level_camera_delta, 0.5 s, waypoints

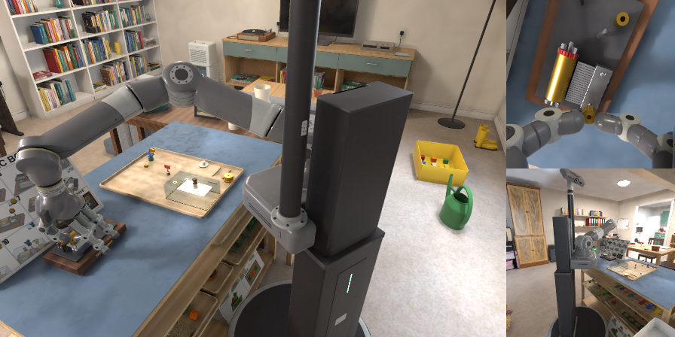R -513 675 679, 0 100 0, 100 0 -6, 10, tips 0 -19 158, 30 107 171, 0 14 160, -30 106 171. Base. Camera 1566, 0 54 84, 100 0 0

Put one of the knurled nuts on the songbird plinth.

R500505500500500501490t500506497i500500500m500492496r500501499 B500500500
